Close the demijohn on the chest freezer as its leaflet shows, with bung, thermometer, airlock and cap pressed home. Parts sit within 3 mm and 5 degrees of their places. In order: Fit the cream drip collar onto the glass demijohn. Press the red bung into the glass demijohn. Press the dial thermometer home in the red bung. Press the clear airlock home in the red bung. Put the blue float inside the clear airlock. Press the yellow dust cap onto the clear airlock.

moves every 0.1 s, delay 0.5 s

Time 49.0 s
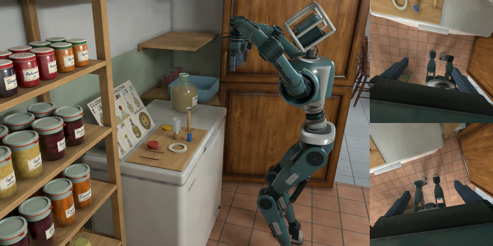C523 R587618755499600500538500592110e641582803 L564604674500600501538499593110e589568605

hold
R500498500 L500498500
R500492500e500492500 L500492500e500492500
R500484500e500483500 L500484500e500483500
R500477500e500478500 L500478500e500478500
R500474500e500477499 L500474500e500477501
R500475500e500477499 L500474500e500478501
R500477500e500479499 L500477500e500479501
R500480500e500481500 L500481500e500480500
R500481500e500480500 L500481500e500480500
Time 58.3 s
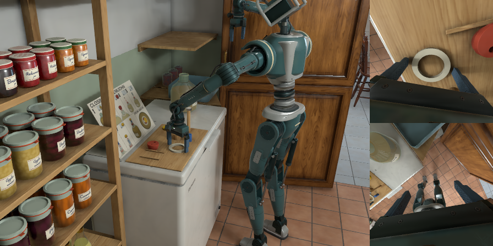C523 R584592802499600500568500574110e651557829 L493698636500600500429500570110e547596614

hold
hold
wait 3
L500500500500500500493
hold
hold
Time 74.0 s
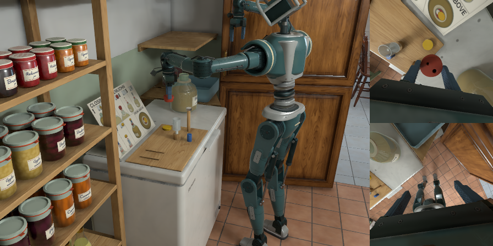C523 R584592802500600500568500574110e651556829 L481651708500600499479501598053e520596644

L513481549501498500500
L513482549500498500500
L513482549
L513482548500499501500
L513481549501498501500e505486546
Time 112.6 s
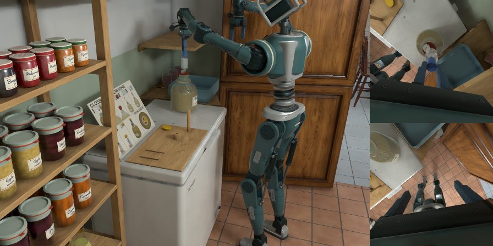C523 R584592802499600500568500574110e652556829 L500606783500600500473500596024e525570715

L500513500
L500512500
L500511500
L500507499
hold
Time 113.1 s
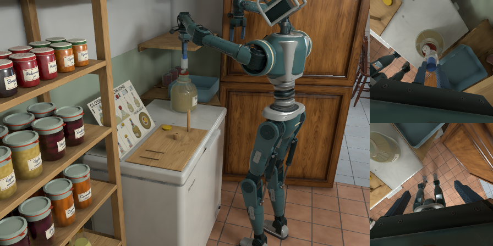C523 R584592802499600500568500574110e652556829 L500613783500600500473500596024e523573713

hold
hold
L500500501500500500511
hold
L500500500
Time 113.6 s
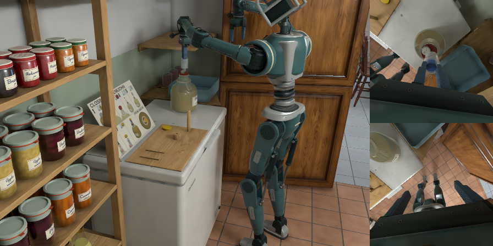C523 R584592802499600500568500574110e652556829 L500617782500600500473500596024e521576712

hold
hold
hold
L500491500500500500540
L500481499
L499470495
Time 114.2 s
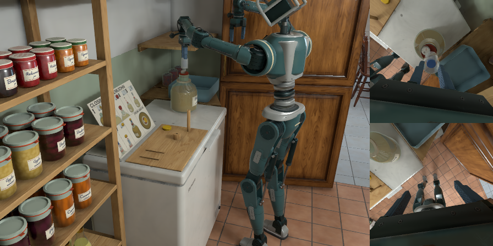C523 R584592802499600500568500574110e652556829 L500617783500600500473500596035e522576712

L496467488e503482494
L492486475e493489476
L489510462e482505459
L487523456e480514453
L487526456e484514454
L488526457
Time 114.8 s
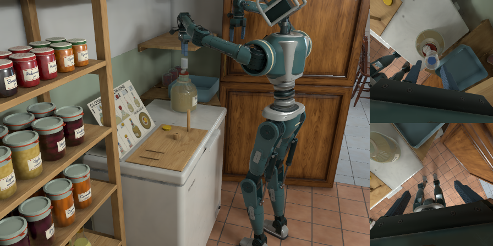C523 R584592802499600500568500574110e652556829 L500610782500600500473500596053e523572712

L489525457
L488525457
L487526457
L488526457
L488526457
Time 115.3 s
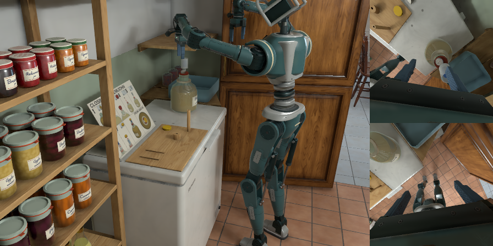C523 R584592802499600500568500574110e652556829 L494615760500600500473500596075e514576687

L488525457e506510463
L488525457e508510464
L488526458e509510467
L488528459
L489531461
